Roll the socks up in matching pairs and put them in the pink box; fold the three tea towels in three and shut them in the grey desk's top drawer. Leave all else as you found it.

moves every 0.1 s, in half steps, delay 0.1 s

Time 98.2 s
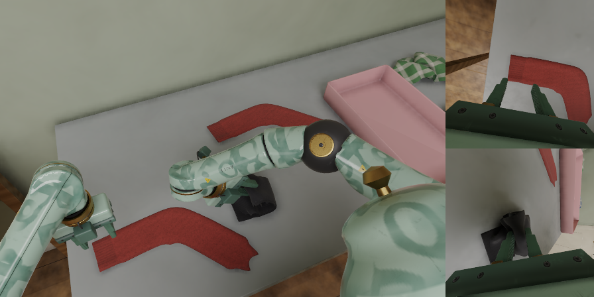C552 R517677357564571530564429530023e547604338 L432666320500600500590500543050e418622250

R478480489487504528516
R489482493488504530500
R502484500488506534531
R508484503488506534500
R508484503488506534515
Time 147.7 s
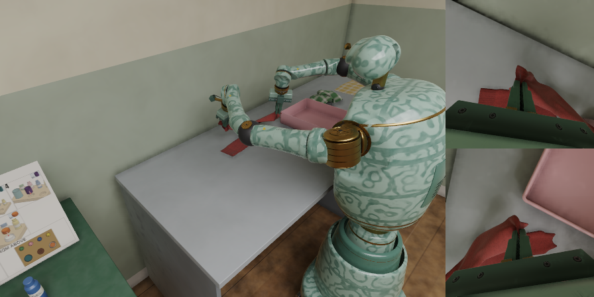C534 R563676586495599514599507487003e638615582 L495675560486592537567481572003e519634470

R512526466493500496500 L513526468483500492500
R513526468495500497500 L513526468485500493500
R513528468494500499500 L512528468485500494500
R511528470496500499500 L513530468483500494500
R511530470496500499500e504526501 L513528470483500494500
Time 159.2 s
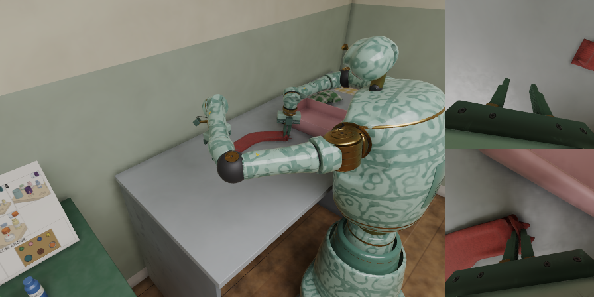C534 R571697565495600501599505487007e643629584 L489667480500600500562500578042e502626410

R547500527500508500500 B501509519
R551498528500508500500 B501509521
R554498531500508500500 B501509522
R556500533498510500500 B501510523
R558500534498510498500 B502511524
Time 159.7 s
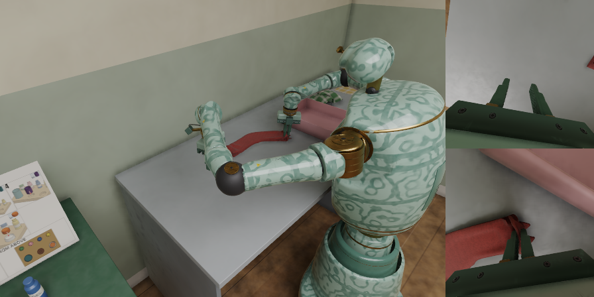C534 R572697566495600501599506487007e644628584 L483667465500600500556500583042e501626395

R558500534500510498500 B502511524
R558498534500510500500 B501511525
R562500535500510500500 B501511525
R562498535500510500500 B502511525
R559500536500510498500 B502510525
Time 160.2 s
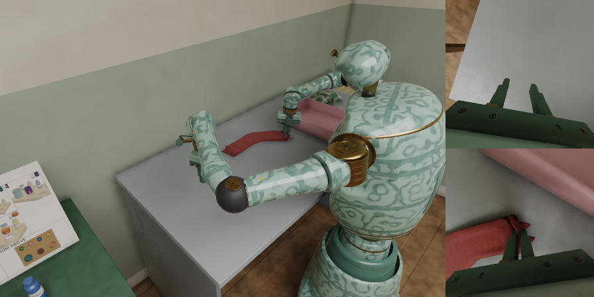C534 R572697565495600501599505487007e644627582 L478666449500600500549500587042e502626382

R557500536500510498500 B501510524
R558500532500510500500 B501510524
R554498531500508500500 B501510523
R551500530500508500500 B501510522
R549500530500508498500 B502509520
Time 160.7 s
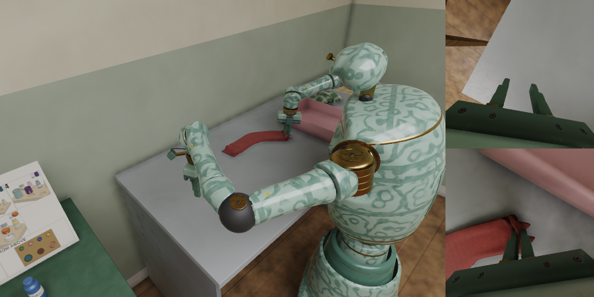C534 R572697565495600501599505487007e644626578 L474666431500600500541499591042e504626367

R545498527500508500500 B502508518
R540500523500506500500 B501507517
R536500521500506500500 B501507515
R533498518500506498500 B501506514
R527500516 B501505512
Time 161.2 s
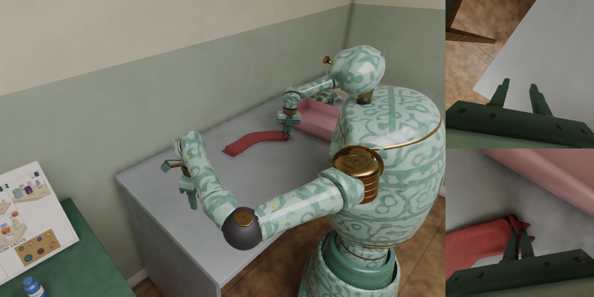C534 R571697565495600501599505487007e644624573 L472666417500600500535499594042e507626354

R522500513500504500500 B500504509
R518500510 B500503506
R511500507 B500502505
R505500503
hold
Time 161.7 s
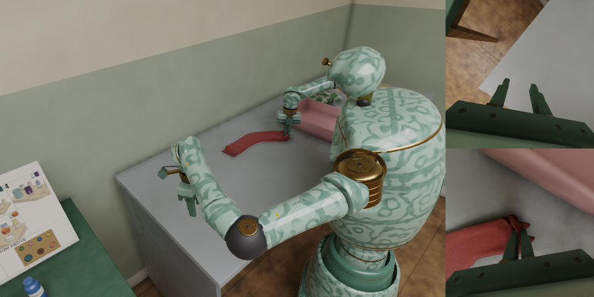C534 R571697565495600501599505487007e644623571 L472666411500600500532500595042e508626350

hold
hold
hold
R498492500498500491500
R498486500498500483500
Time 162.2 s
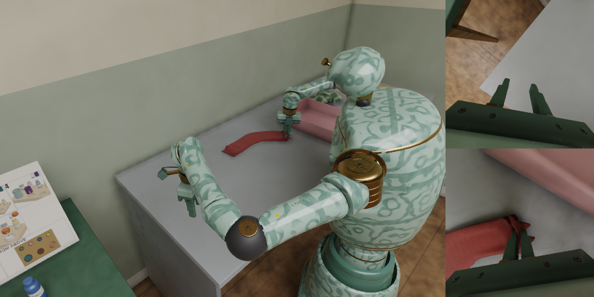C534 R571697565497600500599503487007e643623572 L472666411500600500532500595042e508626350

R496482499497500479500
R494482501497502479500
R492486500498502475500
R489488502498500473500
R487490501497498470500
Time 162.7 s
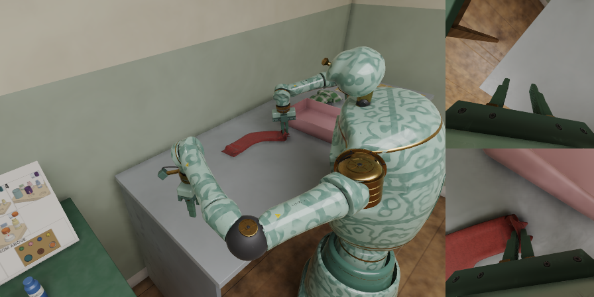C534 R570693565516599498598484487007e634624573 L472666411500600500532500595042e508626350

R487490503497500470495
R485488501497500470500
R485488501496500472500
R485492503498500475500
R485498503499500477500
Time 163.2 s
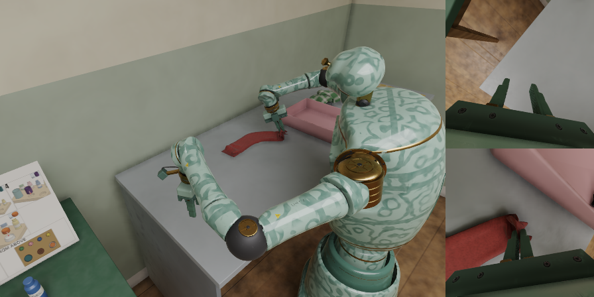C534 R566690566540591494591460488005e616624574 L472667411500600500532500595042e508626350

R483502502499500477500
R484502500497500477500
R485502503497500477500
R485502503497500479500
R485506503498500481500
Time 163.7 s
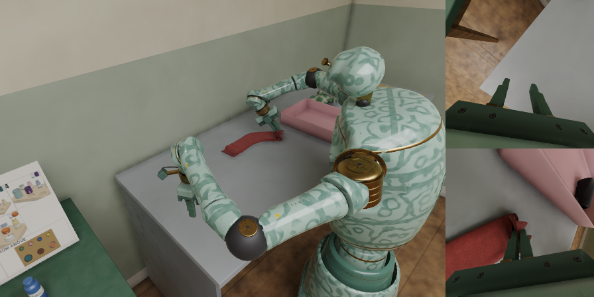C534 R561691567560580492579440489004e597623569 L472667411500600500532500595042e508626350

R487508501498498481500
R487510501498498483500
R487510501499500485500
R492506500500500490500
hold
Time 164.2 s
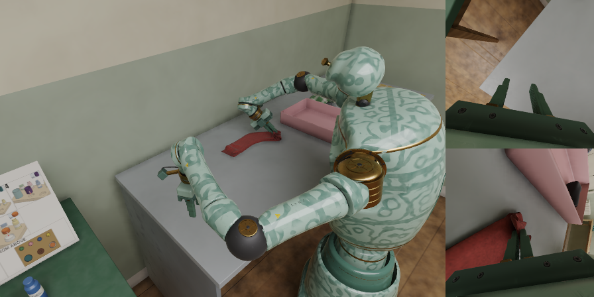C534 R558693567570571491570429491004e585625563 L472667411500600500532500595042e508626350

hold
R502500500
R502500500500500500510
R504498501500500500506
R506494501500500502514
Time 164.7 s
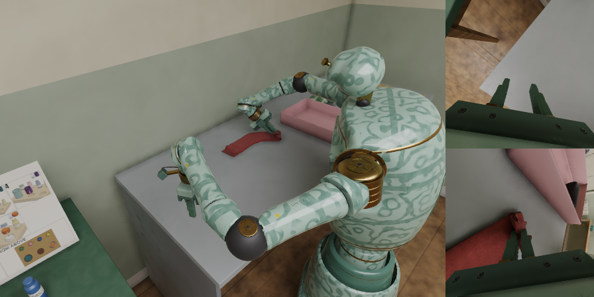C534 R558694567570570491570429491015e585625563 L472667411500600500532500595042e508626350

R508492500
R504492499
R492490500500500508500
R481488504502500517500
R474484504503502521500
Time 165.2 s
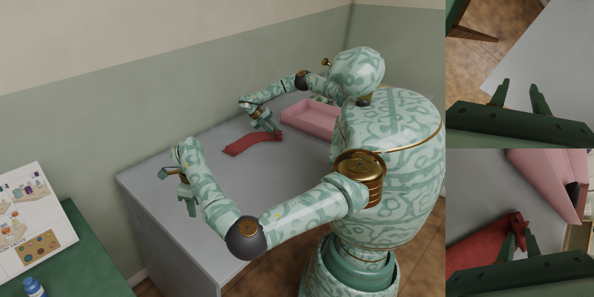C534 R557692567567574491573432491022e587624565 L472667411500600500532500595042e508626350

R475484502503500523506
R487486501502500527500
R500486500503500530506
R508484500505500532500
R509484498505500534506
